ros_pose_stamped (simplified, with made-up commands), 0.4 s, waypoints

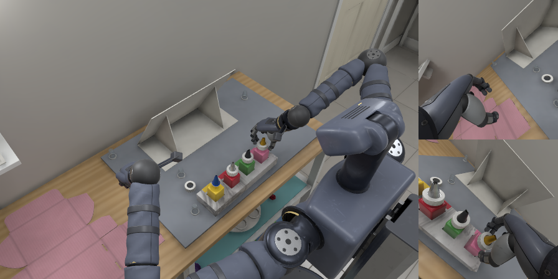R 430 -148 991, -1 -1 -100, 98 18 -1, 45, tips 15 16 124, 24 77 125, 6 77 125, -10 40 60, -22 41 54. L 493 348 1114, 1 0 -100, -100 10 -1, 48, tips 15 -15 125, 24 -78 126, 6 -78 125, -10 -41 66, -21 -39 59. Base. Camera -85 600 1985, 50 -45 -74, -67 -74 1
right_pose: {position: {x: 0.4299, y: -0.1481, z: 0.9908}, orientation: {x: 0.640, y: 0.769, z: -0.008, w: 0.001}}
right_gripper: {position: 0.0454}
right_thumb: {thumb_x: 0.0149, thumb_y: 0.0163, thumb_z: 0.1241}
right_index: {index_x: 0.0241, index_y: 0.0769, index_z: 0.1254}
right_middle: {middle_x: 0.0057, middle_y: 0.0765, middle_z: 0.1248}
right_ring: {ring_x: -0.0099, ring_y: 0.0404, ring_z: 0.0604}
right_little: {little_x: -0.0222, little_y: 0.0407, little_z: 0.0541}
left_pose: {position: {x: 0.4934, y: 0.3479, z: 1.1139}, orientation: {x: -0.671, y: 0.741, z: -0.003, w: 0.001}}
left_gripper: {position: 0.0477}
left_thumb: {thumb_x: 0.0153, thumb_y: -0.0153, thumb_z: 0.1246}
left_index: {index_x: 0.0236, index_y: -0.0779, index_z: 0.1256}
left_middle: {middle_x: 0.0063, middle_y: -0.0780, middle_z: 0.1255}
left_ring: {ring_x: -0.0096, ring_y: -0.0407, ring_z: 0.0657}
left_little: {little_x: -0.0211, little_y: -0.0390, little_z: 0.0593}
base: {forward: 0.0000, left: 0.0000, turn_left: 0.000}

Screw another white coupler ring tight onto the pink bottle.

right_pose: {position: {x: 0.4304, y: -0.1477, z: 0.9911}, orientation: {x: 0.370, y: 0.929, z: -0.001, w: 0.000}}
right_gripper: {position: 0.0461}
right_thumb: {thumb_x: 0.0150, thumb_y: 0.0169, thumb_z: 0.1242}
right_index: {index_x: 0.0241, index_y: 0.0771, index_z: 0.1254}
right_middle: {middle_x: 0.0061, middle_y: 0.0770, middle_z: 0.1248}
right_ring: {ring_x: -0.0099, ring_y: 0.0404, ring_z: 0.0633}
right_little: {little_x: -0.0216, little_y: 0.0393, little_z: 0.0593}
left_pose: {position: {x: 0.4934, y: 0.3485, z: 1.1133}, orientation: {x: -0.671, y: 0.741, z: -0.003, w: 0.001}}
left_gripper: {position: 0.0475}
left_thumb: {thumb_x: 0.0151, thumb_y: -0.0151, thumb_z: 0.1246}
left_index: {index_x: 0.0236, index_y: -0.0777, index_z: 0.1256}
left_middle: {middle_x: 0.0064, middle_y: -0.0786, middle_z: 0.1256}
left_ring: {ring_x: -0.0096, ring_y: -0.0408, ring_z: 0.0658}
left_little: {little_x: -0.0209, little_y: -0.0389, little_z: 0.0593}
